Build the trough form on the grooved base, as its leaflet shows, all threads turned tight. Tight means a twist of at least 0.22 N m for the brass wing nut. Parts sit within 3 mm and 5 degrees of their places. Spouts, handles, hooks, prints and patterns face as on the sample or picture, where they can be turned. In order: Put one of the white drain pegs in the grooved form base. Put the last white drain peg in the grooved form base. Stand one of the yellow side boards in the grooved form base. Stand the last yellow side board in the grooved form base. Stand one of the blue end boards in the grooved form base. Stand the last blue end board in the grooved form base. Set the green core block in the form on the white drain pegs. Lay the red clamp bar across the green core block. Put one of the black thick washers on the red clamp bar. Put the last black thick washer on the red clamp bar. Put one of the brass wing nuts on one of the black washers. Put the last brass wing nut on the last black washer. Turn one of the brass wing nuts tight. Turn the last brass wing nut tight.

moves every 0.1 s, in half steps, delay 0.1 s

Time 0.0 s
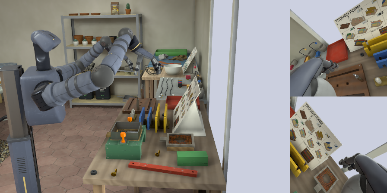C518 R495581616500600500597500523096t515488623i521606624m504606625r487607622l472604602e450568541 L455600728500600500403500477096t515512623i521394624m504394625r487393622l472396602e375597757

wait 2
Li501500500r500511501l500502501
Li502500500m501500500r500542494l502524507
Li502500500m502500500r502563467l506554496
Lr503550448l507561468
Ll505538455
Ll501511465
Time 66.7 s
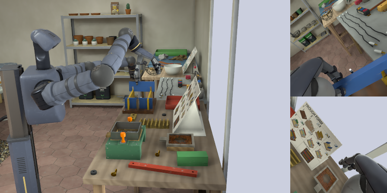C518 R495581616500600500597500523096t515488623i521606624m504606625r487607622l472604602e450568541 L476640795508600501494502400007t515465625i523444626m507442625r490457556l478458551e391599750

L500526500
L498514499
hold
hold
hold
hold
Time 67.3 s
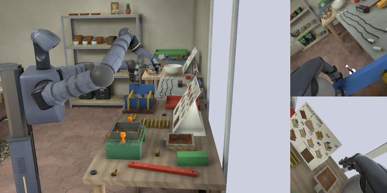C518 R495581616500600500597500523096t515488623i521606624m504606625r487607622l472604602e450568541 L476645795508600501494502400007t515465625i523444626m507442625r490457556l478458551e391602750

L500506500499500497500
L500516500
L498526499
L498530499
L500534500
L500534500
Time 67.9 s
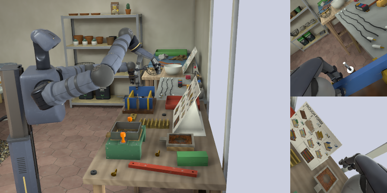C518 R495581616500600500597500523096t515488623i521606624m504606625r487607622l472604602e450568541 L475650795509600501494502400007t515465625i523444626m507442625r490457556l478458551e390604751

L500528500
L500516500
L498508499
L498502499
hold
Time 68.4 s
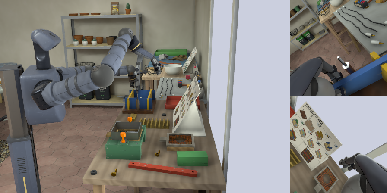C518 R495581616500600500597500523096t515488623i521606624m504606625r487607622l472604602e450568541 L476657795509600501494502400007t515465625i523444626m507442625r490457556l478458551e390606750

hold
Lt503485495i498510496m499505498
Lt501495499i499504499m500502500
Lt500501500i500499500m500499500
Lt500502500i500498500m500498500
Lt500503500i500497500m500497500
Lt500504500i500496500m500496500
Lt500504500i500494500m500495500r500502504l500501504
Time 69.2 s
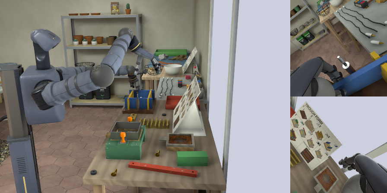C518 R495581616500600500597500523096t515488623i521606624m504606625r487607622l472604602e450568541 L476657795509600501494502400012t515468625i523441626m507440625r490457556l478458551e390606750

Ll500501503
Lr500502507l501502505
Lr500501504l500500503
Lr500500504l500500503
Lr500500502l500500503
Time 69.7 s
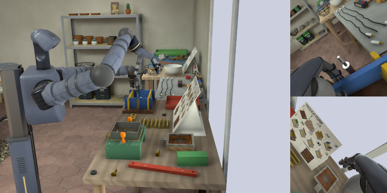C518 R495581616500600500597500523096t515488623i521606624m504606625r487607622l472604602e450568541 L476657795509600501494502400021t515471625i523435626m507435625r490459562l478460556e390607750

Lr500500502l500500502
Lr500500502
Ll501500501
L500496500r500501501
L500480500
L498462499l500501501
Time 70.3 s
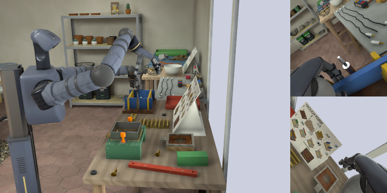C518 R495581616500600500597500523096t515488623i521606624m504606625r487607622l472604602e450568541 L476656795509600501494502400022t515472625i523435626m507435625r490460566l479460559e390606750

L495444492e491474506
L488434482e481466511
L470434459e464476519
L452442438e446486524
L443454427e441490524
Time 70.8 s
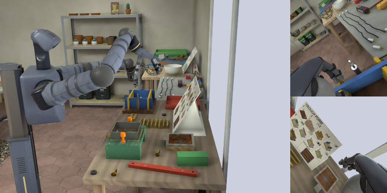C518 R495581616500600500597500523096t515488623i521606624m504606625r487607622l472604602e450568541 L471641788509600501494502400022t515472625i523435626m507435625r490460566l478461560e386600753

L440466420e446492520
L439474417e451494516
L439478417e458492513
L441484418
L443488422
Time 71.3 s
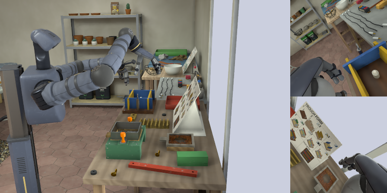C518 R495581616500600500597500523096t515488623i521606624m504606625r487607622l472604602e450568541 L455632767510600502494502400022t515472625i523435626m507435625r490460566l478461560e372598758

L453492436
L466496454
R500500500 L482498476
L494500494
hold
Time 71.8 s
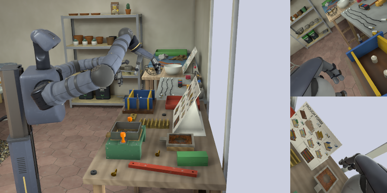C518 R495581616500600500597500523096t515488623i521606624m504606625r487607622l472604602e450568541 L446630754509600501494502400022t515472625i523435626m507435625r490460566l478461560e367598759

hold
hold
L499500497
B501500497
B504500488
B508500476
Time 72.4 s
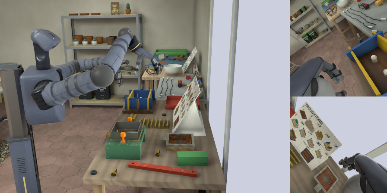C518 R495581616500600500597500523096t515488623i521606624m504606625r487607622l472604602e450568540 L446631754509600501494502400022t515472625i523435626m507435625r490460566l478461560e367598759

L504500498 B512500463
R504502493 L507500497502502501500 B515499451
L505500496 B518499441
B521499434
B523498429
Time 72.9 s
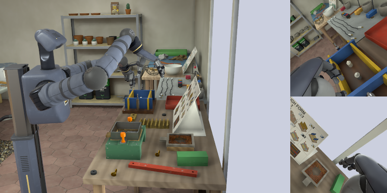C518 R500581594500600500600500508096t515488623i521606624m504606625r487607622l472604602e443568527 L473631739509600500478502402022t515472625i523435626m507435625r490460566l478461560e395598756

L501500498 B524498425
L502500497 B525498424
B525498426
B524498427
R498500499 B521498433
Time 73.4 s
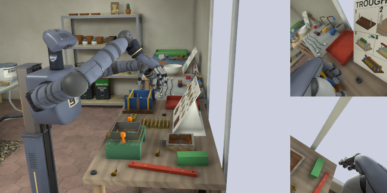C518 R500581554500600500598500480096t515488623i521606624m504606625r487607622l472604602e427568505 L514631700509600498452502412022t515472625i523435626m507435625r490460566l478461560e444598738

B519499440
B517499449
R498498503 L498498503 B514499458
L499500504 B509499470
R499498504 B505500483
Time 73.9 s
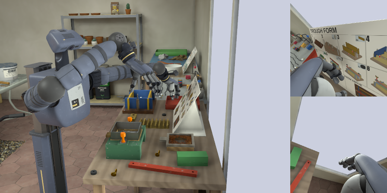C518 R493581524500600500591500459096t515488623i521606624m504606625r487607622l472604602e410568492 L538631664508600496434502425022t515472625i523435626m507435625r490460566l478461560e477598716

L496498507
R498496506
hold
hold
hold
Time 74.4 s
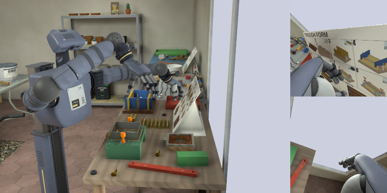C518 R491580521500600500590500457096t515488623i521606624m504606625r487607622l472604602e408568491 L540631660508600496432502427022t515472625i523435626m507435625r490460566l478461560e481598713

L499480490500506500500t500505500i500494500m500494500
L499462480500514500500t500514500i500486500m500486500
L500464464501524498500t500521500i500479500m500479500
L502476449501532498500t500518500i500483500m500483500
L504488443501536498500i500490499
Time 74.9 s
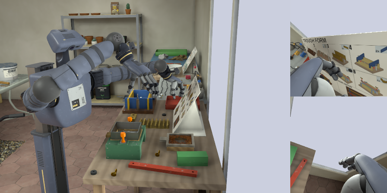C518 R491581521500600500590500457096t515488623i521606624m504606625r487607622l472604602e408568491 L540625655508600495425503434048t515484625i523422626m507422626r490460566l478461560e482597711

L502496442500538500500
L501502443498538499500
L501504443499538497500
L502508442501538498500
L502510442501538498500
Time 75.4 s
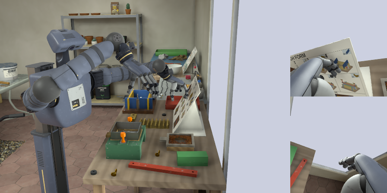C518 R491581521500600500590500457096t515488623i521606624m504606625r487607622l472604602e408568491 L541624639507600493407504464068t514495625i523412625m507412625r490460566l478461560e486597707

L502512442501538498500e509502489
L501514443501538498500e509500487
L501514443500538500500e510502485
L501516443500538500500
L502516442499538497500
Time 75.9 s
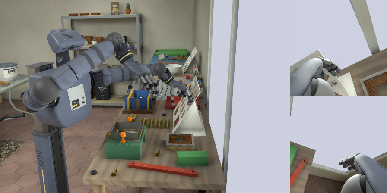C518 R491581521500600500590500457096t515488623i521606624m504606625r487607622l472604602e408568491 L541627624505600493400505499068t514495625i523412625m507412625r490460566l478461560e489598702

L502518442499538497500
L501520443501538498500
L501520443501538498500
L502520442501538498500
L502520442501536498500
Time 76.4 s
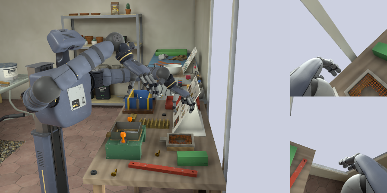C518 R491581521500600500590500457096t515488623i521606624m504606625r487607622l472604602e408568491 L542633608503600492406506535068t514495625i523412625m507412625r490460566l478461560e492600696

L501522443503536499500
L501522443503538499500
L502522442501538498500
L502524442501538498500e513508458
L501524441501538498500e512508456
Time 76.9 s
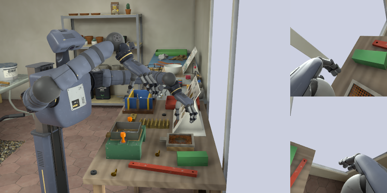C518 R491581521500600500590500457096t515488623i521606624m504606625r487607622l472604602e408568491 L543639592501600494424505565068t514495625i523412625m507412625r490460566l478461560e496604686

L502524442501538498500e512506453
L501526443503538499500e511512447
L501524443503538499500e508514443
L500528442503538499500
L502528442501538498500
